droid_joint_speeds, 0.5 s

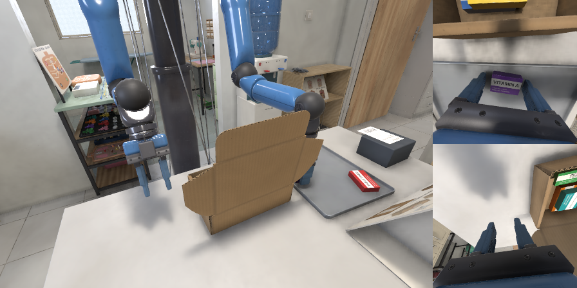R joints -4 -10 117 -2 -82 4, 463 -193 900, 42 0 -91, 0 100 0, 40. L joints 2 8 84 0 -92 75, 484 232 805, 0 0 -100, -98 22 0, 78. Torso joints 745. Base. Camera 872 -197 1234, -80 32 -51, 40 91 -5

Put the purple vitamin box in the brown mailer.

[0.00, 0.01, -0.01, 0.00, 0.00, 0.00, 0.57, 0.00, 0.01, -0.04, 0.00, 0.02, 0.00, 0.43, 0.000, 0.000, 0.000, 0.000]
